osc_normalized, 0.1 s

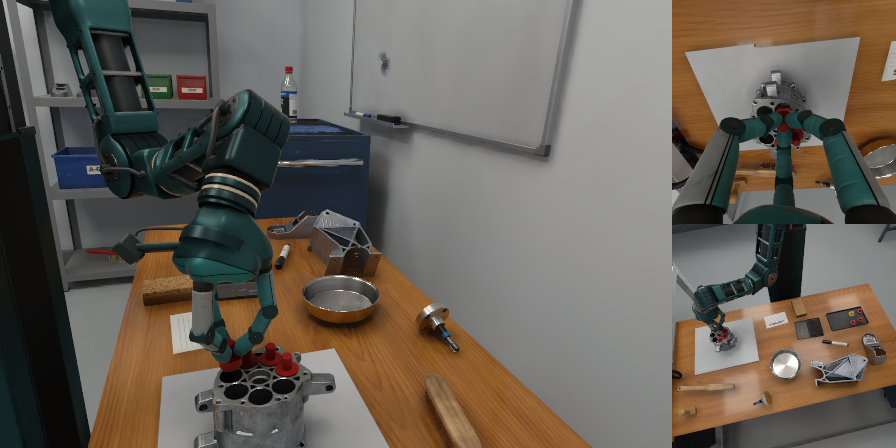R 295 -336 145, 0 0 -100, 45 89 0, 6, tips 0 -11 151, 9 5 151, -10 6 151. Base. Camera 332 -762 427, 18 93 -31, 98 -17 3

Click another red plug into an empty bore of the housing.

[-0.001, 0.001, -0.016, 0.000, 0.000, 0.000, 0.69, 0.000, 0.000, 0.000, 0.000, 0.000, 0.000, -0.005, -0.009, 0.001, 0.000, 0.000, 0.000]
